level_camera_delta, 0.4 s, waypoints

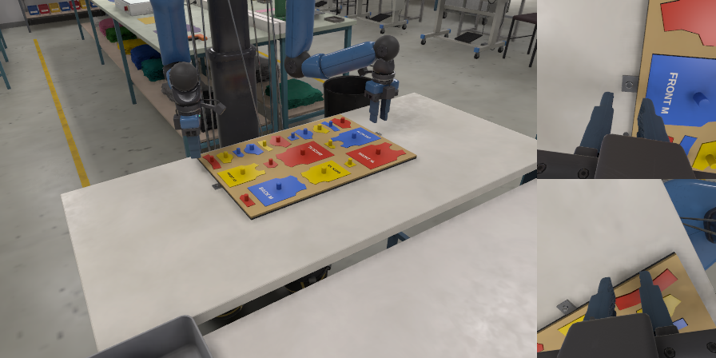R -237 568 1071, 0 100 0, -11 0 99, 30. L 338 569 1261, -1 100 0, -92 -1 -40, 30. Base. Camera 630, -2 53 85, 100 4 0

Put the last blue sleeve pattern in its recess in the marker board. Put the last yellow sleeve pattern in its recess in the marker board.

R451500472500500501500 L541500549500500499500 B500500500
